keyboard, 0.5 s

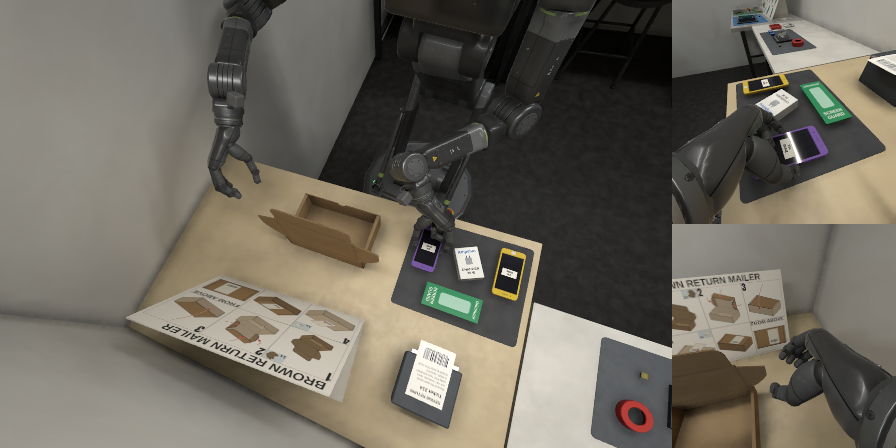R -300 613 367, 36 82 -45, -79 0 -62, 40, tips 15 19 124, 21 74 126, 4 75 125, -12 75 122, -27 77 109. L 130 818 265, -20 84 -51, -93 0 37, 35, tips 15 -11 124, 15 -79 125, 6 -44 69, -10 -40 61, -21 -40 56. Base. Camera 1637, -13 91 38, 99 14 0

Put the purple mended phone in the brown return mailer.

L> a9 r53 w2 e8 x15 middle 0 0 -5 ring 0 -1 -3 little 0 -1 -3
